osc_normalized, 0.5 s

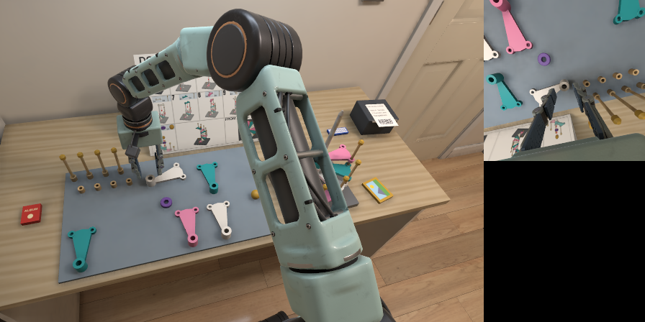R 610 70 73, 0 0 -100, 19 98 0, 42. Base. Camera 62 152 770, 52 -37 -77, -47 -88 10

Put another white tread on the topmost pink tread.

[0.000, 0.005, -0.163, 0.000, 0.002, -0.014, 0.40, 0.000, 0.000, 0.000]
